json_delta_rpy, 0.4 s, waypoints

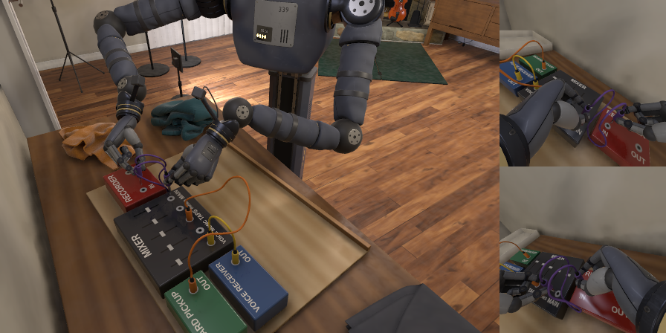R 580 -175 124, 29 71 -65, 93 -38 0, 1, tips 13 35 124, 16 57 126, 7 45 63, -10 43 56, -22 42 51. L 577 -83 122, 29 -70 -65, -92 -38 0, 3, tips 13 -34 124, 16 -58 126, 7 -45 64, -10 -43 57, -22 -41 51. Base. Camera 1065 330 639, -72 -31 -62, -40 92 0

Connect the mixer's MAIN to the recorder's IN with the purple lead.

{"right": {"position": {"x": 0.3, "y": -0.3, "z": -6.1}, "rotation": {"roll": 0.3, "pitch": -0.2, "yaw": -0.5}, "grip": 0.00, "thumb": {"thumb_x": 3.0, "thumb_y": 9.0, "thumb_z": -3.0}, "index": {"index_x": 2.0, "index_y": -9.0, "index_z": -3.0}, "middle": {"middle_x": 0.0, "middle_y": 0.0, "middle_z": 0.9}, "ring": {"ring_x": -0.3, "ring_y": -0.1, "ring_z": 0.1}, "little": {"little_x": 0.6, "little_y": -0.5, "little_z": -0.4}}, "left": {"position": {"x": 0.4, "y": -0.8, "z": -4.9}, "rotation": {"roll": -0.4, "pitch": -0.1, "yaw": 0.1}, "grip": 0.00, "thumb": {"thumb_x": 1.8, "thumb_y": -8.5, "thumb_z": -2.2}, "index": {"index_x": 1.0, "index_y": 8.6, "index_z": -3.1}, "middle": {"middle_x": -0.1, "middle_y": 0.6, "middle_z": -0.8}, "ring": {"ring_x": -0.6, "ring_y": 0.0, "ring_z": -0.1}, "little": {"little_x": 0.6, "little_y": 0.6, "little_z": 0.0}}}
